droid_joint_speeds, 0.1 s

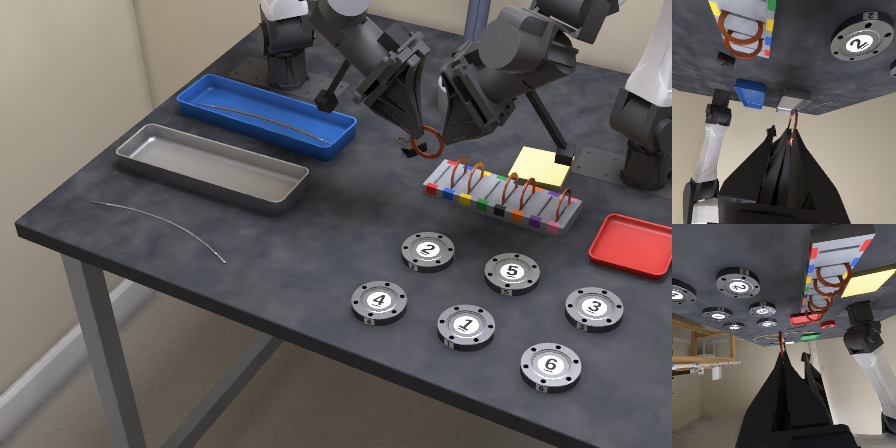R joints 47 1 112 22 57 -32, 285 51 142, 1 81 -59, -100 -3 -5, 1. L joints 23 -21 127 42 44 -50, 271 102 145, 6 -81 -58, 100 6 2, 22. Camera 1346 611 957, -65 -43 -63, -51 86 -5

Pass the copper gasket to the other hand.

[-0.01, 0.00, 0.00, 0.00, 0.03, 0.00, 1.00, 0.00, 0.07, -0.04, 0.00, 0.00, -0.05, 0.70]
